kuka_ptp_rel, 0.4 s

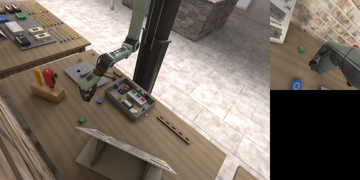R joints -34 2 103 -19 -67 27, 542 257 83, 8 1 -100, 99 14 8, 2, tips 20 41 148, 23 71 150, 8 53 77, -13 50 69. Torso joints 781. Base. Camera 728 876 835, -47 -53 -71, -84 51 17

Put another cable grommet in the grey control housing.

PTP_REL {A1 -9.57, A2 -6.61, A3 11.09, A4 -5.16, A5 -7.51, A6 7.21}
GRIP(0.0)
SET_ring({ring_x 0.0, ring_y 1.9, ring_z -0.6})
